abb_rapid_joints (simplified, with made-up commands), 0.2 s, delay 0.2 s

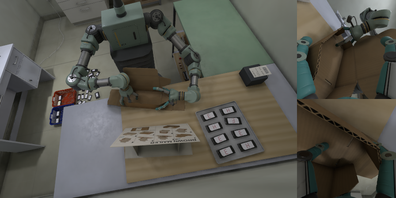R joints 85 26 -92 111 -131 111 -23, 433 -93 870, -2 -6 -100, -32 -94 7, 110, tips 0 -58 147, 55 35 147, -57 33 149. L joints 54 36 -55 66 -69 105 -124, 499 109 937, -31 -94 -9, -3 -9 100, 142, tips 0 93 139, 81 -47 139, -84 -48 137. Torso joints 326. Base. Camera 926 90 1785, -44 -4 -90, 17 98 -13
T_ROB_R: MoveAbsJ [85.4,26.3,-92.2,110.9,-131.0,111.4,-22.6], v10, fine, tool0;
T_ROB_R: g_MoveTo 109.7;
T_ROB_R: Set_thumb [0.0,-57.8,147.1];
T_ROB_R: Set_index [55.2,34.9,147.1];
T_ROB_R: Set_middle [-56.5,33.0,148.7];
T_ROB_L: MoveAbsJ [54.3,35.7,-54.8,65.7,-69.2,105.1,-124.3], v10, fine, tool0;
T_ROB_L: g_MoveTo 142.1;
T_ROB_L: Set_thumb [0.0,93.1,139.5];
T_ROB_L: Set_index [81.1,-46.8,139.5];
T_ROB_L: Set_middle [-83.8,-48.0,137.1];
Set_torso [326.4];
Set_base [0.0,0.0,0.0];

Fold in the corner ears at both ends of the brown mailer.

T_ROB_R: MoveAbsJ [85.5,23.5,-93.6,108.4,-131.0,112.1,-23.2], v60, fine, tool0;
T_ROB_R: g_MoveTo 107.4;
T_ROB_R: Set_thumb [0.0,-60.2,147.4];
T_ROB_R: Set_index [51.7,29.5,148.6];
T_ROB_R: Set_middle [-55.7,32.8,149.3];
T_ROB_L: MoveAbsJ [53.8,35.6,-54.5,66.0,-68.8,104.4,-124.1], v10, fine, tool0;
T_ROB_L: Set_thumb [0.0,93.1,140.1];
T_ROB_L: Set_index [80.2,-46.1,140.2];
T_ROB_L: Set_middle [-76.1,-44.1,143.1];
Set_base [0.1,0.1,0.0];
